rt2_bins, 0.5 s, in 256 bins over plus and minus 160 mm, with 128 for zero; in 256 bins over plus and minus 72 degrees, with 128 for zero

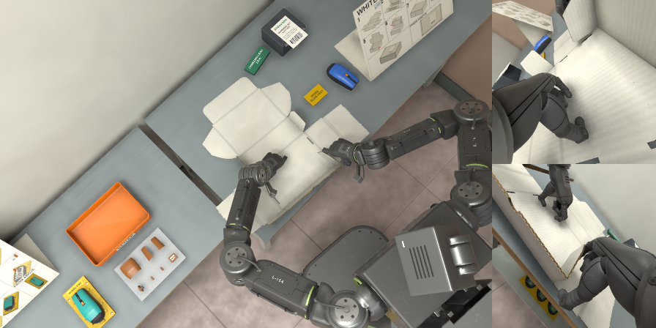R 422 -119 55, 2 1 -100, 94 34 3, 41, tips 13 3 99, 12 75 100, 5 37 63, -8 34 55, -18 33 50. L 530 48 1, 1 -1 -100, -17 98 -1, 25, tips 14 -13 90, 13 -65 91, 5 -37 63, -8 -34 56, -18 -33 50. Base. Camera 214 311 1540, 25 -12 -96, -63 -77 -7

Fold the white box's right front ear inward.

0 125 146 123 127 133 160 175 128 134 127 128 121 127 128 128 124 128 128 125 128 129 125 128 128 128 128 128 128 148 128 128 128 128 127 127 128 128 128 128 128 128 128 128 128 128 128 128
